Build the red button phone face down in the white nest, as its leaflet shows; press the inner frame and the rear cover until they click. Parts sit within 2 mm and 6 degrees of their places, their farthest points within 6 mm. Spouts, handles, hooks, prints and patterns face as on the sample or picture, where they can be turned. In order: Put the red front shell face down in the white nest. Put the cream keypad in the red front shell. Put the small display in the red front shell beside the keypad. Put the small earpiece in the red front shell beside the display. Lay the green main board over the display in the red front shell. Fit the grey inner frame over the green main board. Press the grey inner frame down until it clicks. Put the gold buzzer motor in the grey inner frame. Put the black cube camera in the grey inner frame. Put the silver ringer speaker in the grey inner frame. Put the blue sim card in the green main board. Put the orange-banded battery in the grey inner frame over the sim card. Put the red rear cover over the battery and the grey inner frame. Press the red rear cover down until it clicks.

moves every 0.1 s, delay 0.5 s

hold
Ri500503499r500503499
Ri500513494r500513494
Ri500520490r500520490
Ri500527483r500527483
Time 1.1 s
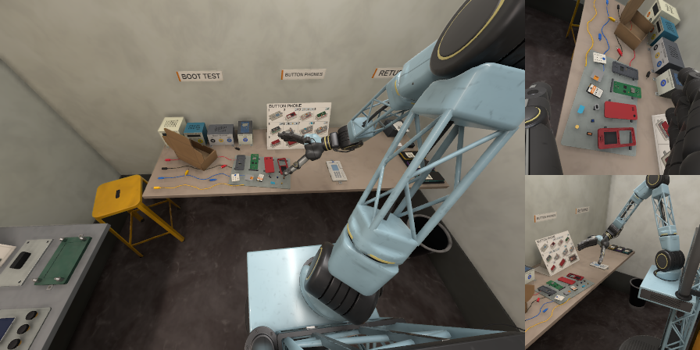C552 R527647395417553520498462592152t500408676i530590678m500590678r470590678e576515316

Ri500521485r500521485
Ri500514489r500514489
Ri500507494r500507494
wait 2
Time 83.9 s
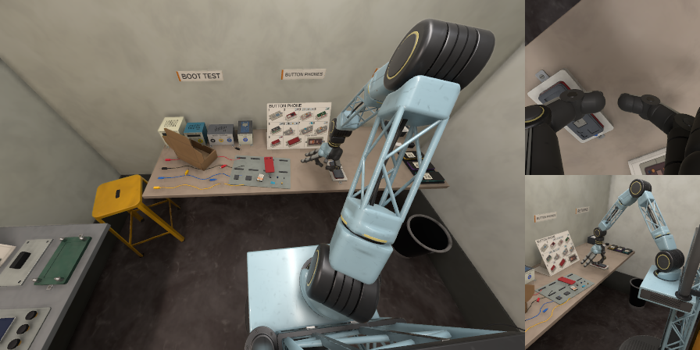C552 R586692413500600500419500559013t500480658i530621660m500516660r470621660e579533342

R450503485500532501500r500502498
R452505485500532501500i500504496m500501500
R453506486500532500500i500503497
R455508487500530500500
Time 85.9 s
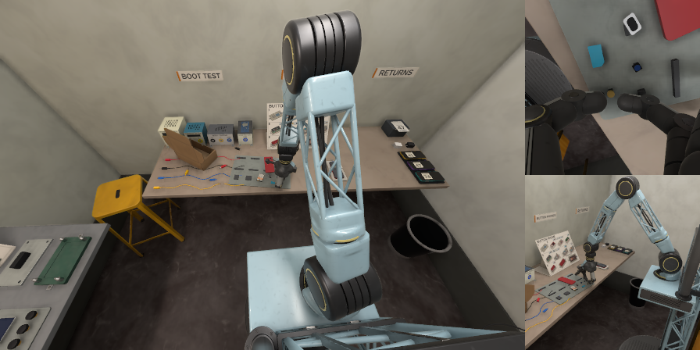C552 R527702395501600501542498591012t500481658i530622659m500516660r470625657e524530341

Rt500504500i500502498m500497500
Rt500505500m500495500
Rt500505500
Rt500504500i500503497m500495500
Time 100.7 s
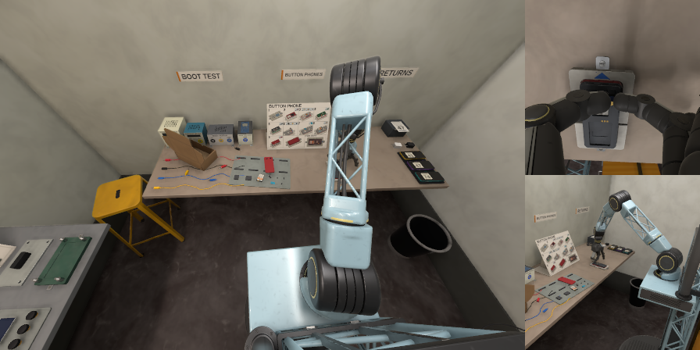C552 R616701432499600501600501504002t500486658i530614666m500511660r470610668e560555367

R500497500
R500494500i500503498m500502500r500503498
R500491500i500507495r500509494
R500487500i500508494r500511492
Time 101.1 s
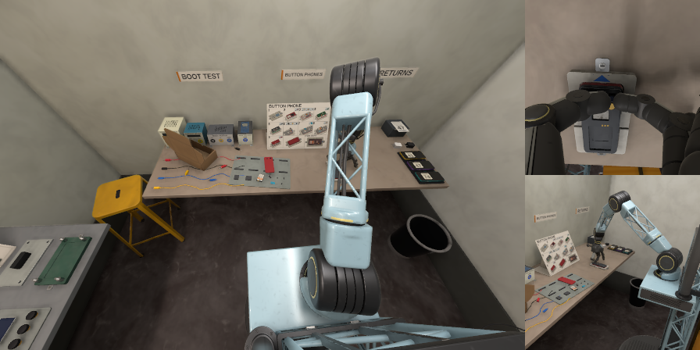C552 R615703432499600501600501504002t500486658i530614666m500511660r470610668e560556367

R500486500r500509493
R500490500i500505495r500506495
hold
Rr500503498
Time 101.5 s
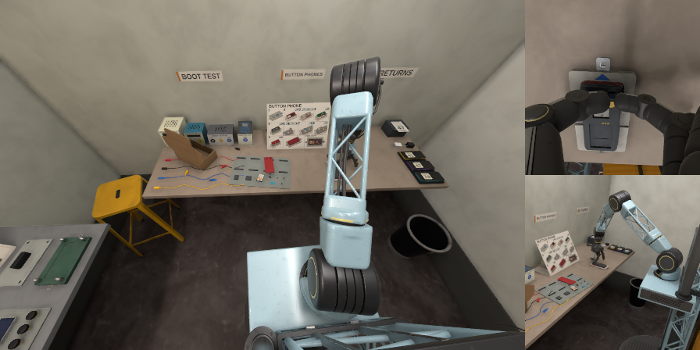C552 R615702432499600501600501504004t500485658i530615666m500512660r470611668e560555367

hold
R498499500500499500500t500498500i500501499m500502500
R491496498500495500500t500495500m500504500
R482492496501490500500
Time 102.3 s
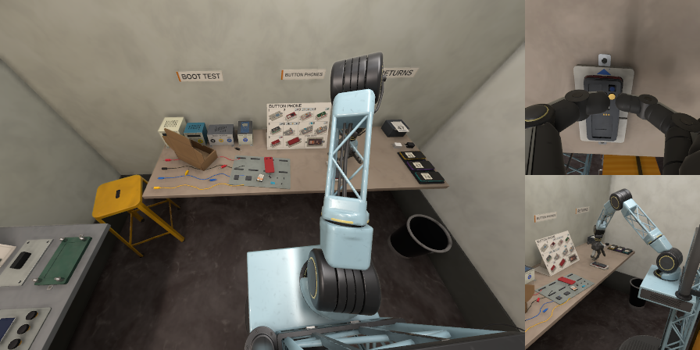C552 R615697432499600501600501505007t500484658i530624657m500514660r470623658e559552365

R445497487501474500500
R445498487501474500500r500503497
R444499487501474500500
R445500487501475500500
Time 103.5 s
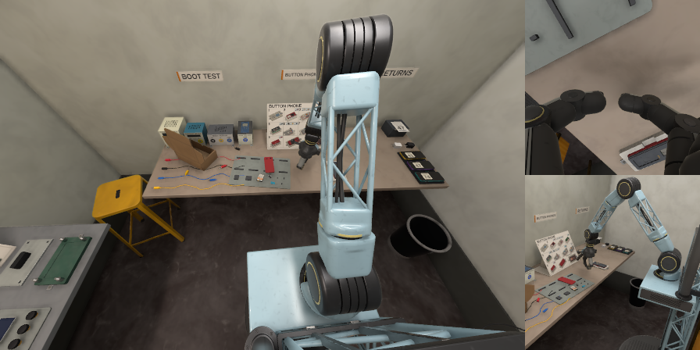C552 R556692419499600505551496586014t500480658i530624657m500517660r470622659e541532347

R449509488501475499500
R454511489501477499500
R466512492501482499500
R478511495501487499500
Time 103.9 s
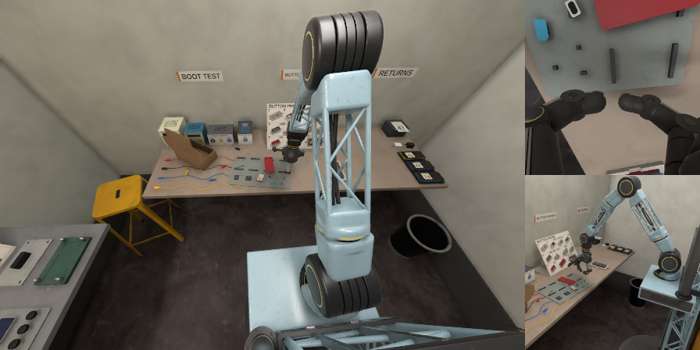C552 R534694414499600507517494598014t500480658i530624657m500517660r470622659e534530343

R488506498500493500500
hold
R500500500500500501500
hold
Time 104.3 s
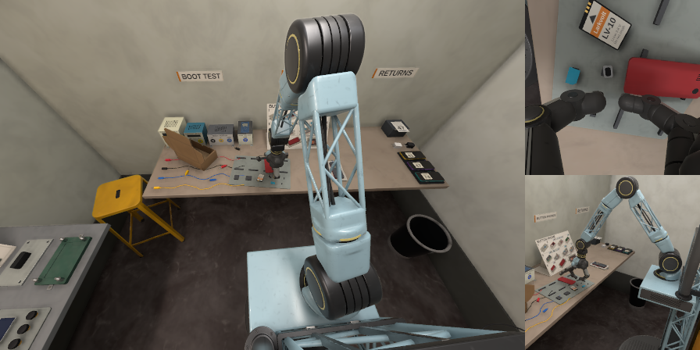C552 R514698409499600507482492598014t500480658i530624657m500517660r470622659e526531343

hold
R501503499
R502507499
R502509499
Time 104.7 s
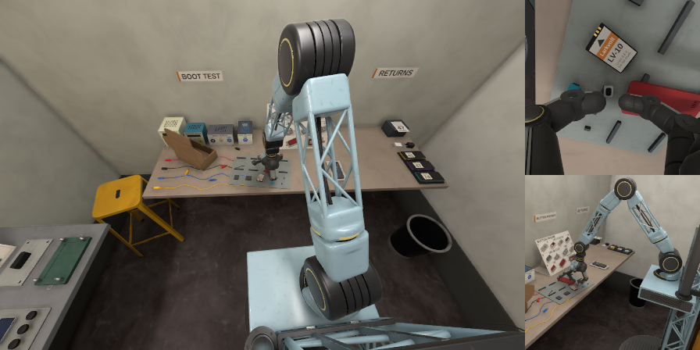C552 R509700408499600508473492596014t500480658i530624657m500517660r470622659e523532344

R501509499
R500507499
R500505500
hold
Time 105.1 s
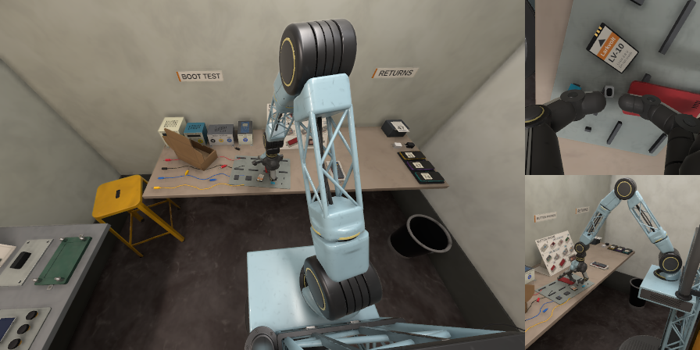C552 R510701408498600508474492596014t500480658i530624657m500517660r470622659e524532344

hold
Rt500502500m500498500r500502498
Rt500505500m500495500
hold
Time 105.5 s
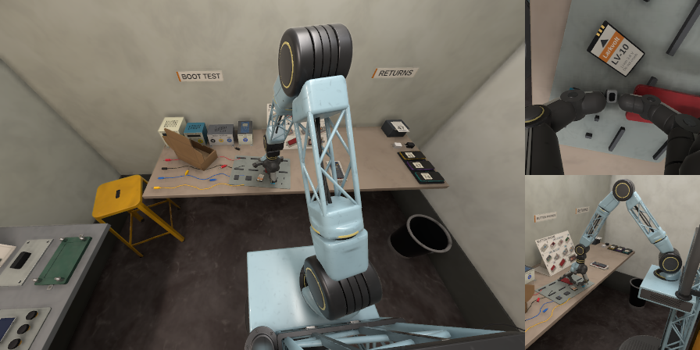C552 R510704407498600508474492596014t500480658i530624657m500517660r470622659e524534347

Rt500504500m500495500
Rt500504500m500495500
Rt500500499i500499501m500498498
Ri500496504m500497497r500500499
R500499500i500495505r500498502
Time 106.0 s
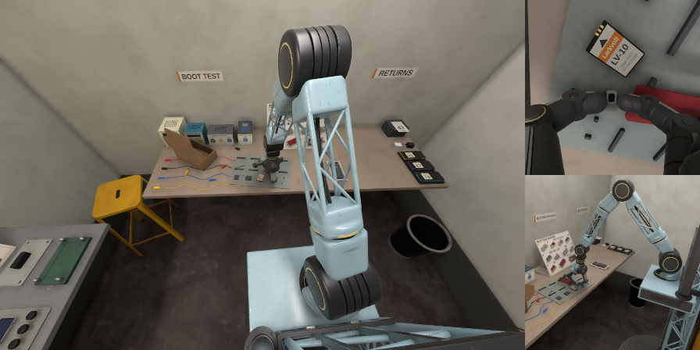C552 R510705408498600508474492596010t500482658i530624657m500515660r470622660e523535347

R500497500t500503499i500493506m500496499r500498502
R500494500i500493505r500499500
R500491499
R500488500i500495504m500496498r500499501
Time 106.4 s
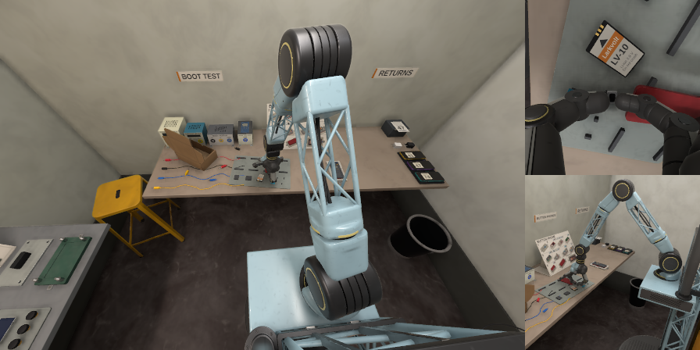C552 R510705408498600508474492596005t500484658i530624657m500513661r470621660e523535347

R500488500i500496503r500494504
R501492500
Rr500498502
Ri500499501r500499501
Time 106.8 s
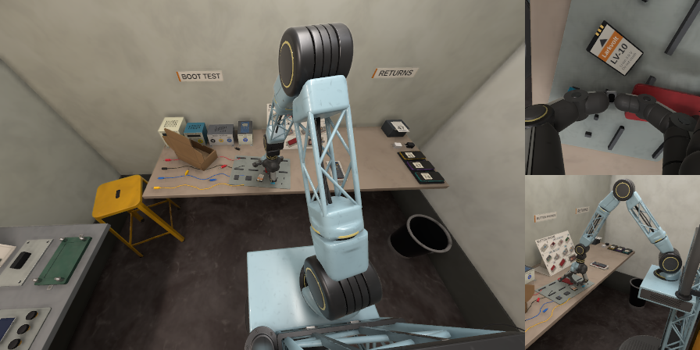C552 R510703408498600508474492596006t500484658i530616664m500512661r470617664e524534346

hold
R501499501r500502498
R508495502500501500500
R518491505i500501499
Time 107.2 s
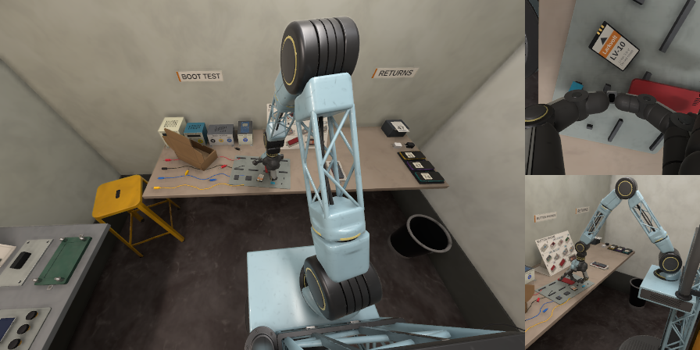C552 R510699407498600508474492596005t500484658i530612667m500513661r470612667e524531344

R533488508499502500500
R546489511499503500500
R554492513499503500500i500499500e528498502
R556494513499503500500
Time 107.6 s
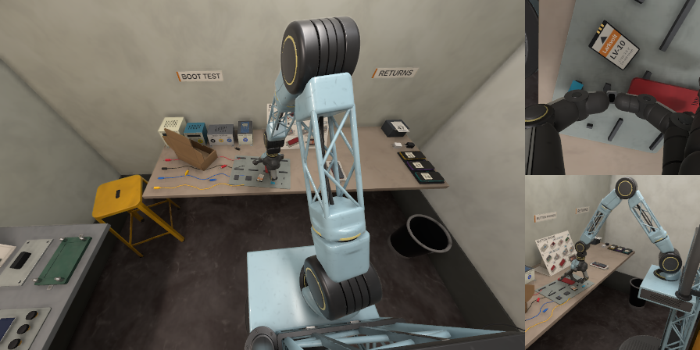C552 R510699408498600508474492596005t500484658i530611668m500513661r470609670e524531343

R557496514499503500500
R558498514499503500500
R558500514499503499500
R557500513499503499500
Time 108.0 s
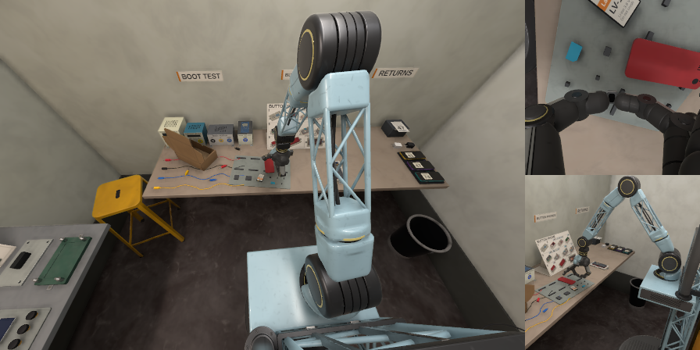C552 R525695411498600507477493597005t500484658i530612667m500513661r470611668e532529343

R557500514500503499500
R558501514500503500500
R558503514500503500500
R558503514500503499500
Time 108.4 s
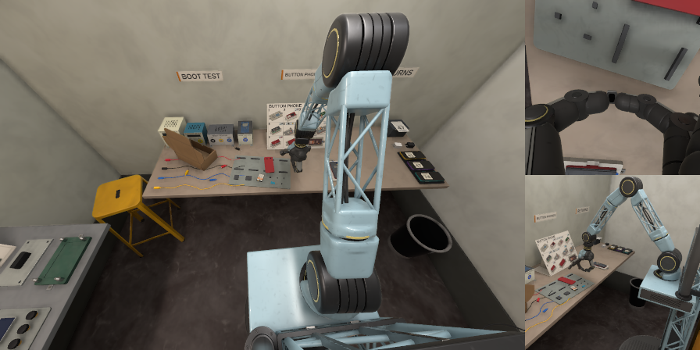C552 R548693417498600506481494598005t500484658i530610668m500513661r470611668e545530345

R558504514499503499500
R556506514499503499500
R554509514500503499500
R549511511500503499500
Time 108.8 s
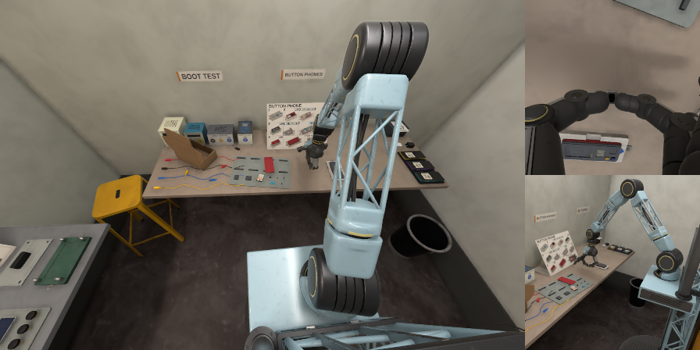C552 R572694422499600505485495599005t500484658i530610668m500513661r470611668e557533348

R537512508
R524511506500501500500
R511506503
R504502501
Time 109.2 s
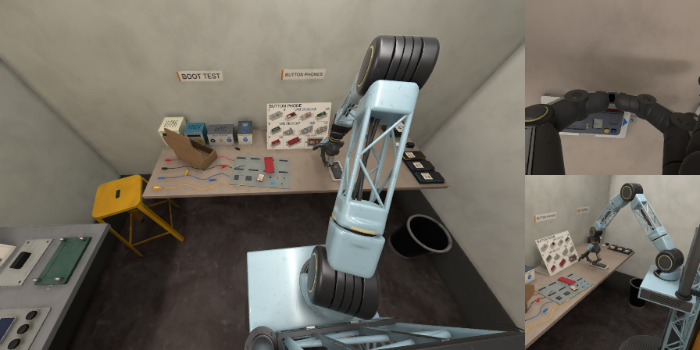C552 R592695427500600503489497599005t500484658i530610668m500513661r470611668e569539352

R500500500
hold
hold
R500503500500501500500
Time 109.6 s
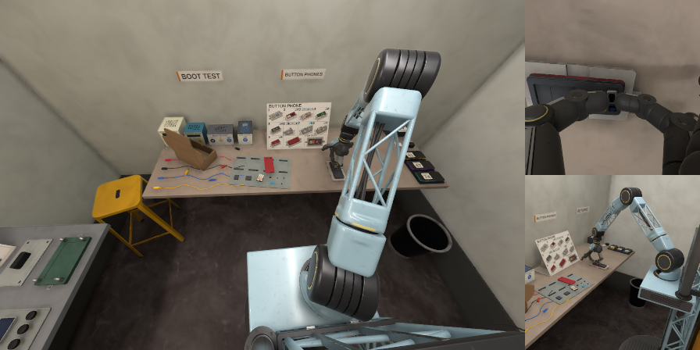C552 R608700431500600503491497600005t500484658i530610668m500513661r470611668e578546356

R500506500500502500500
R500507500
R499505500t500502499m500497498r500505497
R499503500t500501500m500499500r500502499
Rt500499500m500501500r500499501
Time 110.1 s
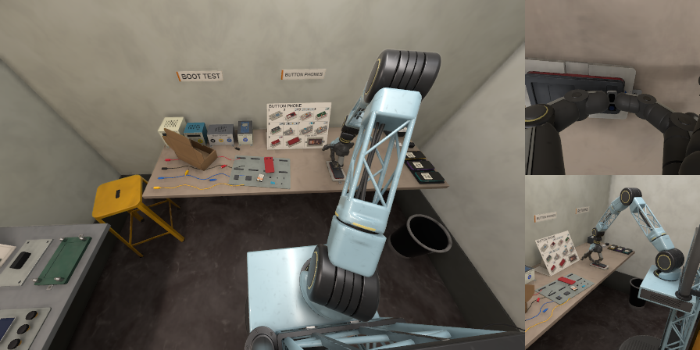C552 R609700431500600503492497600005t500484658i530610668m500513661r470611668e579547356

R500501500
Rt500498500m500501500
Rm500502500
Rt500497501
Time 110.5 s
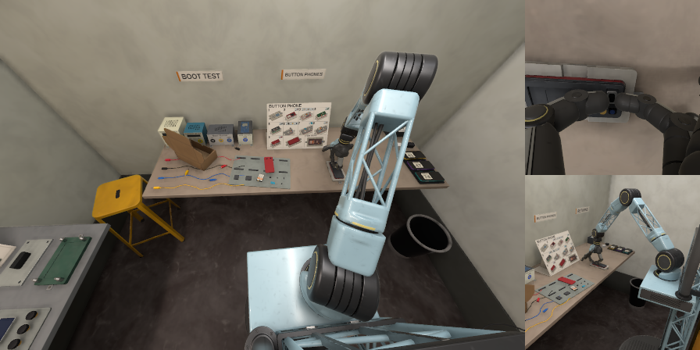C552 R609703431500600503493497600005t500484658i530610668m500513661r470612668e579548357

R500499500m500503500
R500497500t500497501
R500494500m500501500
R500491500t500501500i500505497r500507495
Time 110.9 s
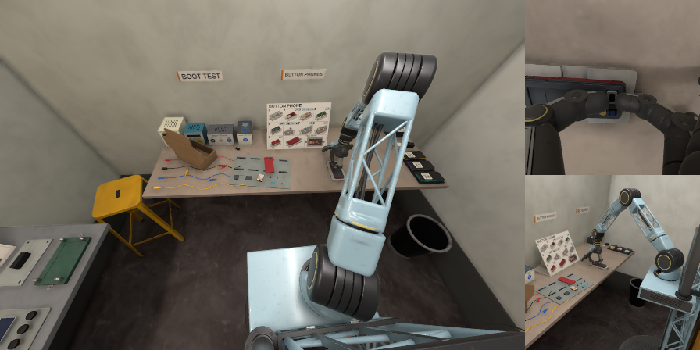C552 R609703431500600503493497600006t500484658i530610668m500513661r470610669e579548357

R500487500i500510493
R500486500i500511492r500506495
R500491500i500508493r500506495
R500497500i500505496
Ri500503497m500499500r500507494
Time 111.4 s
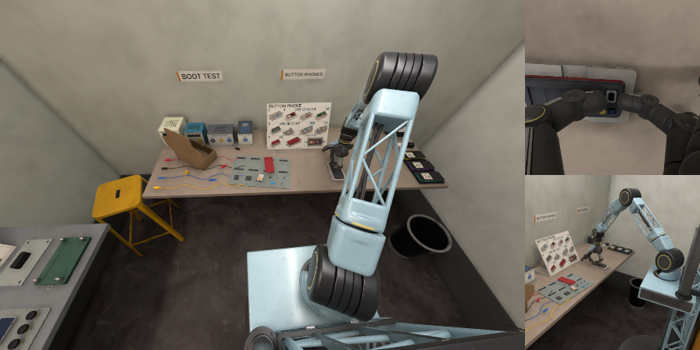C552 R609702431500600503493497600012t500481658i530610668m500516661r470609670e578548357

Ri500502498
R498498499t500498500m500501500
R492495497500501501500t500497500m500503500
R482491493500502501500
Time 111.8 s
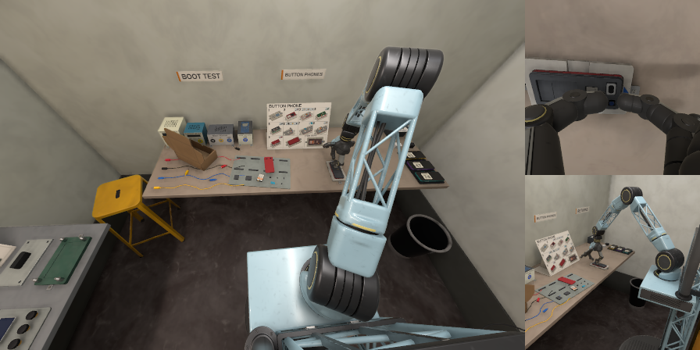C552 R609698431500600503493497600010t500482658i530620661m500516661r470614666e578545355

R468489488500503502500
R456490484500504502500
R450492481500504503500
R446495479500504503500
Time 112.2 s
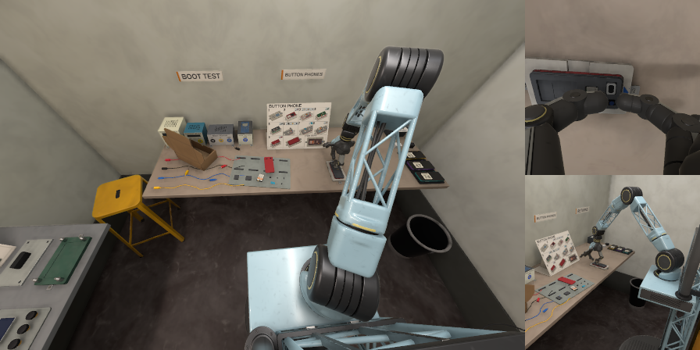C552 R609697431500600503493497600010t500482658i530624657m500515661r470616664e578545355

R445497479500504503500
R445498479500504503500
R445499479500504503500
R445500479499504503500
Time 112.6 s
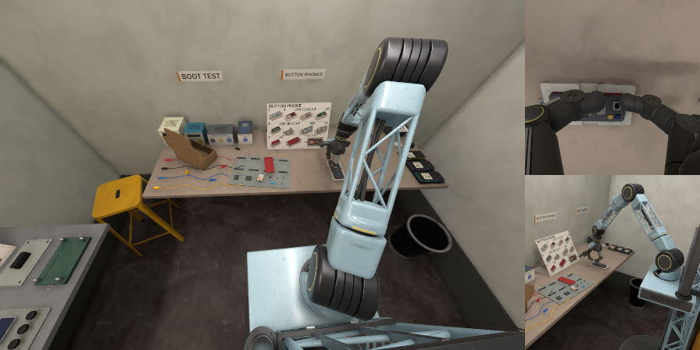C552 R598693427498600504498496600015t500480658i530624657m500518661r470616664e572539351

R445501479499504503500
R445503479499504503500
R446503479500504503500
R445503480500504503500
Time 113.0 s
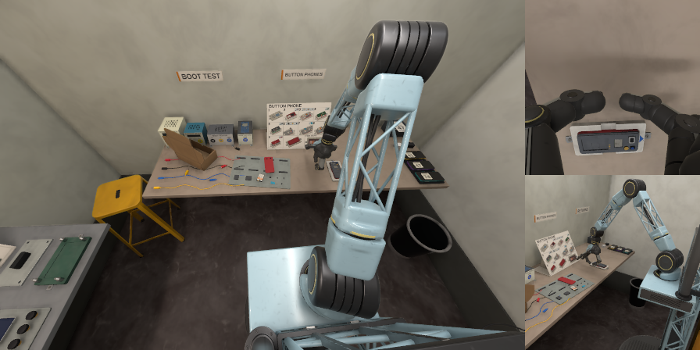C552 R575692419495600505503496600016t500479658i530624657m500518661r470616664e563532346

R445505479500505503500
R446507480499505503500
R449509481500504503500
R453511483500503503500
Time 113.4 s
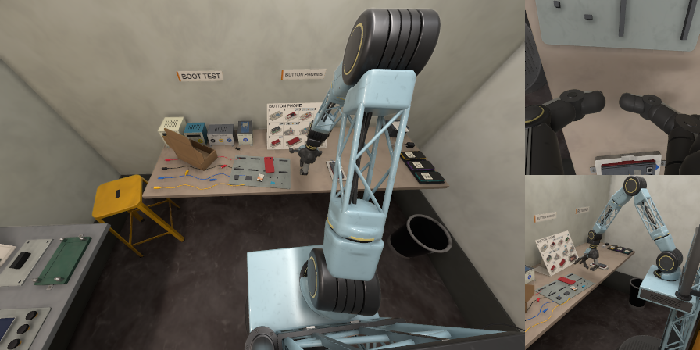C552 R553692410491600505510496599016t500479658i530624657m500518661r470616664e553528342

R465512486500503502500
R477511490499502502500
R489507496
hold
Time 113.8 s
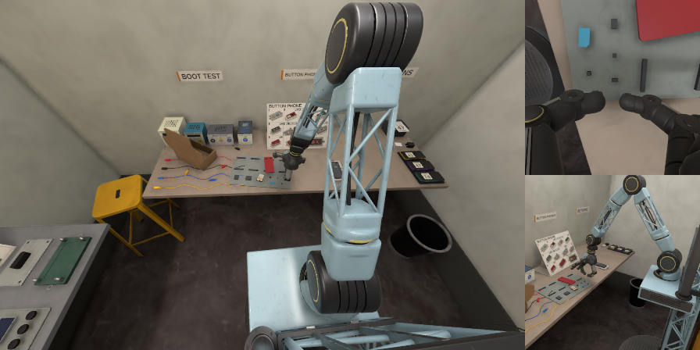C552 R530695402488599505517497599016t500479658i530624657m500518661r470616664e543526340

hold
hold
R500504500
R500509500501500500500
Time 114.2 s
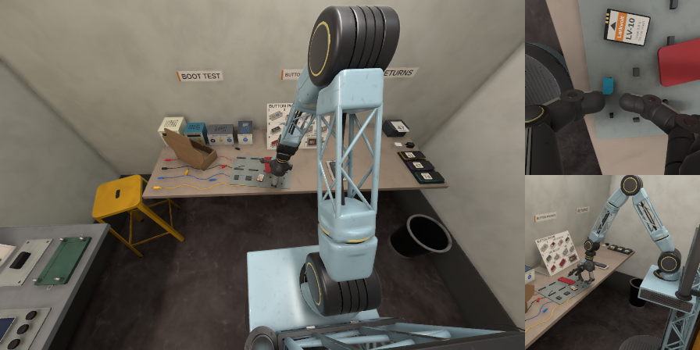C552 R515699396486599506521497598016t500479658i530624657m500518661r470616664e537527341

R500511500
R501510500
R501508500
R500506500
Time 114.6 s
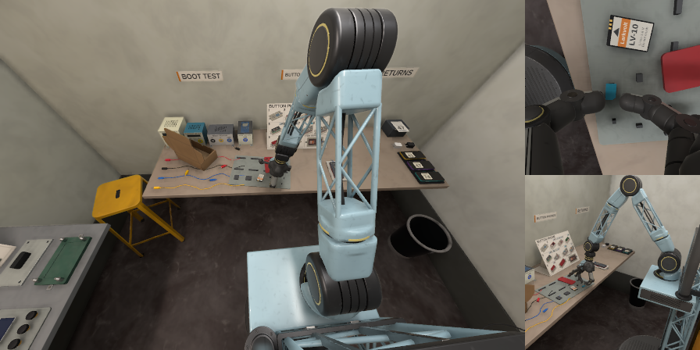C552 R514700396485599505521498598016t500479658i530624657m500518661r470616664e537528342

R500503500
hold
hold
Rt500503499m500497499r500509492
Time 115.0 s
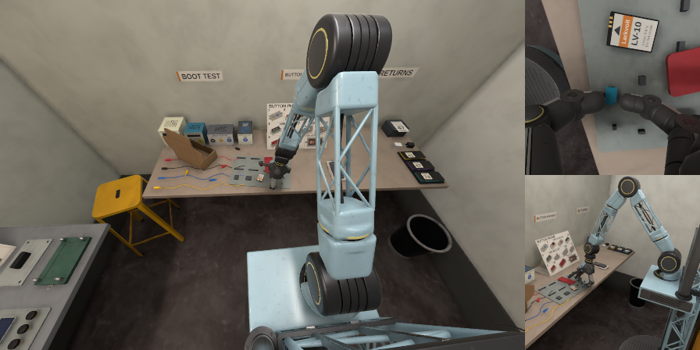C552 R514704396485599506521497598016t500479658i530624657m500518661r470616664e538530345

Rt500506499m500494499
Rt500506500r500508493
Rm500495500
Rt500499500m500499499
Rt500500499i500498502m500496498r500501499
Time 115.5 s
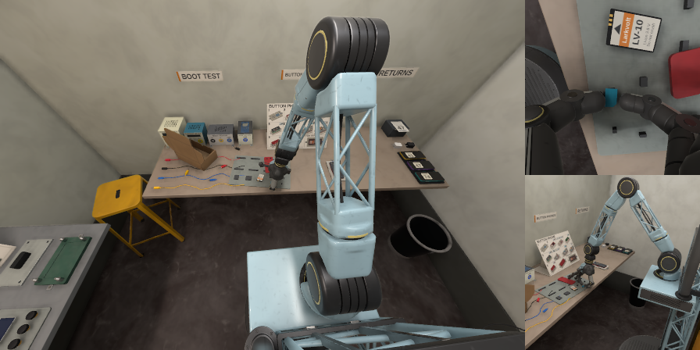C552 R514705396485599506521497598016t500479658i530624657m500518661r470616664e538531346

Rt500500498i500496504r500498502
R500498500t500502499i500495504r500497503
R500496500i500493506r500497502
R500494500t500503499i500493506
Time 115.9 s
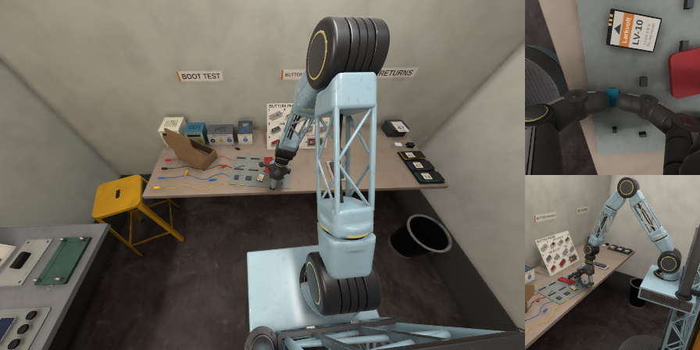C552 R514705396485599506521497598008t500484658i530624657m500515661r470621660e538531346

R500492500i500494505
R500489500i500494504r500502498
R500488500i500497502
R500492500i500498501
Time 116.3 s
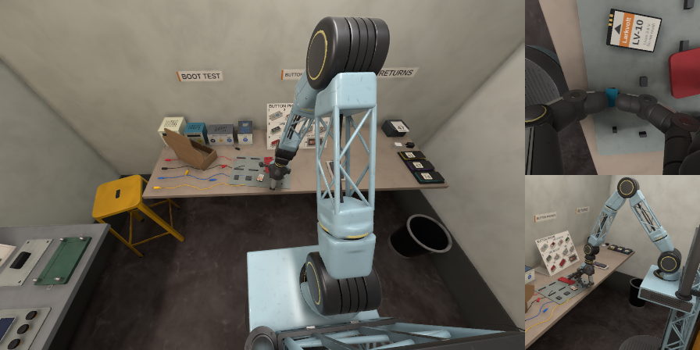C552 R514705396485599506521497598008t500482658i530621660m500513660r470620662e538531346

hold
hold
R509495501500499500500
R519490503500498500500
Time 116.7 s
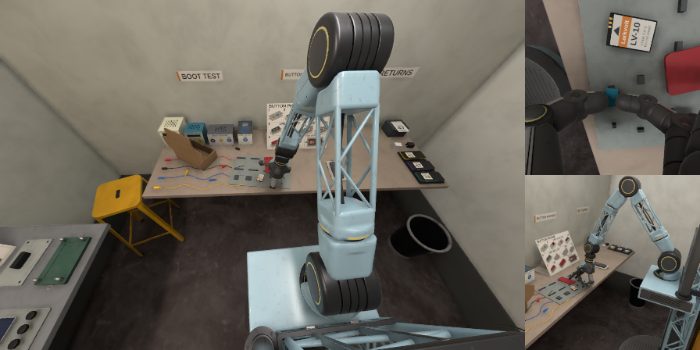C552 R514703396485599506521497598008t500483658i530614666m500514660r470612667e538529343

R534488506500497500500
R544490507499497500500e525496495
R553492509499496500500e530498497
R556494510500496500500e532500499
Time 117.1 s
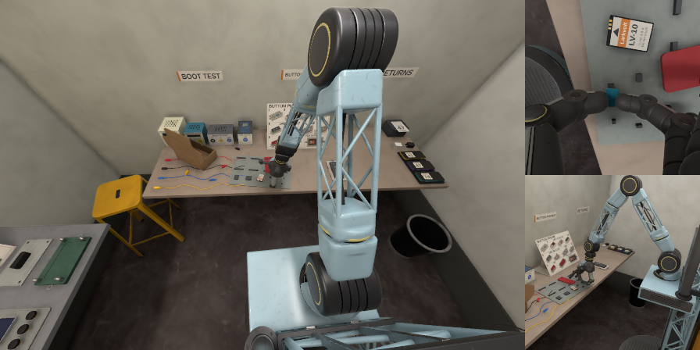C552 R514700396485599506521497598008t500483658i530611667m500514660r470611668e537528342

R557496510500496500500e533502501
R557498510500496500500e532504502
R558499510500496500500
R558500509500496500500
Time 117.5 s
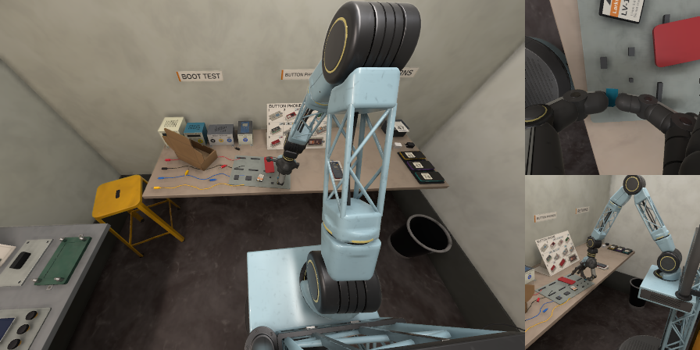C552 R526696398485599505517497598008t500483658i530611667m500514660r470611668e545526339

R557501510500497500500
R557502509500497499500
R557502510500496499500
R557503510500496499500
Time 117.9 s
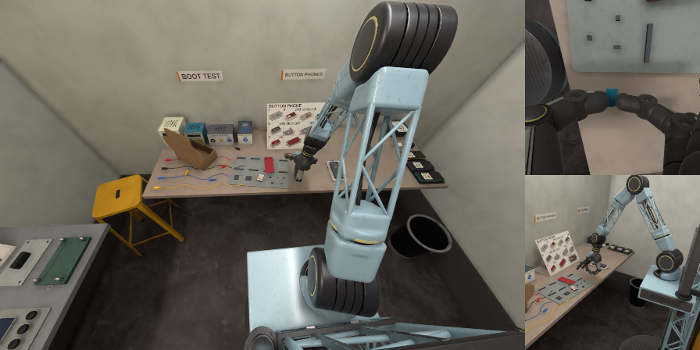C552 R549694402484599504511498599008t500483658i530611667m500514660r470611668e558526339

R557505510500496500500
R557507510500496500500
R554509509500496500500
R548511508500496499500
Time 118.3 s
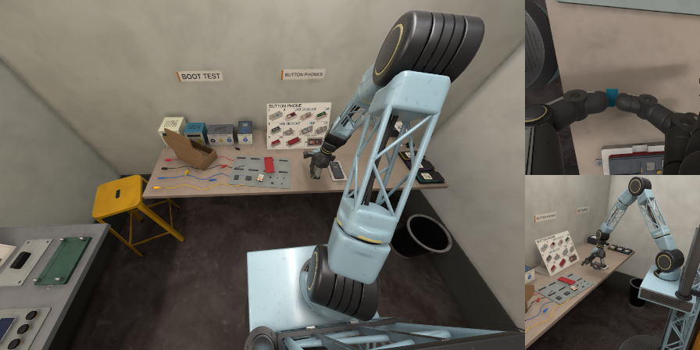C552 R570694405484599503507498600008t500483658i530611667m500514660r470611668e572530341

R536511506
R524511504500498499500
R511507502500499500500
R504502501
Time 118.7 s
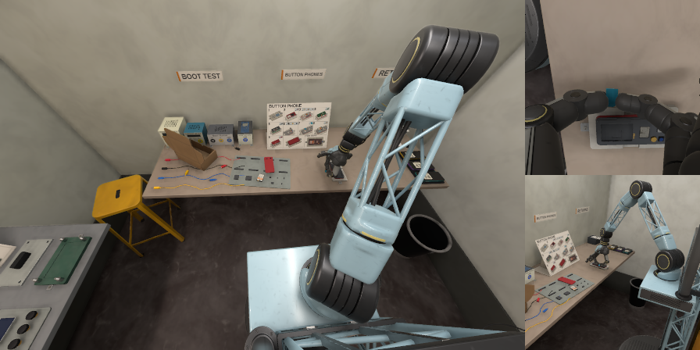C552 R596696410484599502500498600008t500483658i530611667m500514660r470611668e584535342

hold
hold
R498503500
R498506500
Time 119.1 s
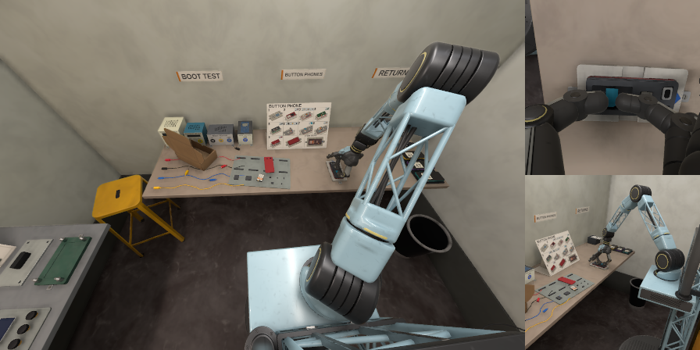C552 R612701412484599501496499600008t500483658i530611667m500514660r470611668e593542345

R498508500
R500506500t500502499m500498499r500505496
R500503500t500501500m500499500r500502499
Rt500499500m500501500r500501500
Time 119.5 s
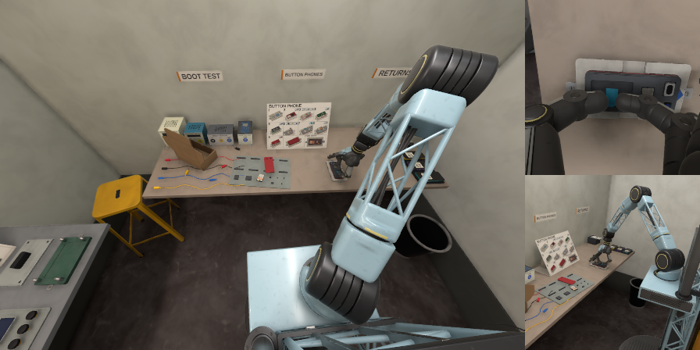C552 R613701412484599501495498600008t500483658i530611667m500514660r470611668e594543345

hold
R500501500t500498500m500501500r500499501
Rt500498500m500502500
Rr500499501
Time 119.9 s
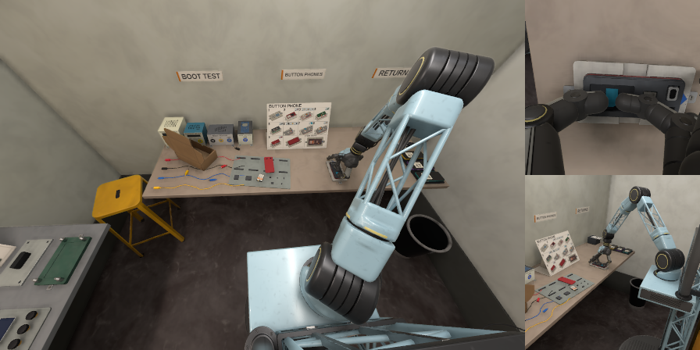C552 R612704412484599501495498600008t500483658i530611667m500514660r470611668e595544346

R500499499t500497501r500498502
R500497499
R500494500
R500491500t500500501r500502498
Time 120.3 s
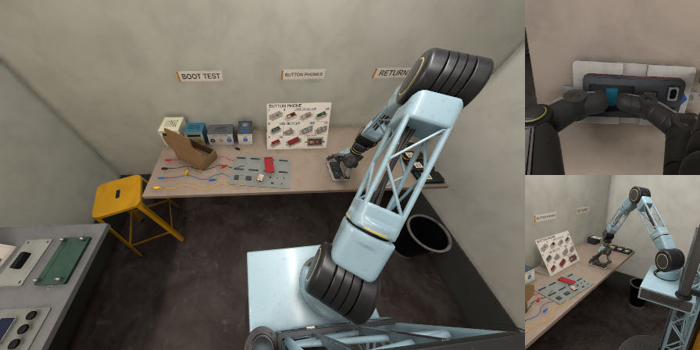C552 R613704412484599501495498600008t500483658i530611667m500514660r470611668e595544347

R500488500t500501500i500503498r500503498
R500486500i500508494r500510493
R500490500i500510492r500511492
Ri500509493r500509492
Ri500506495r500506495
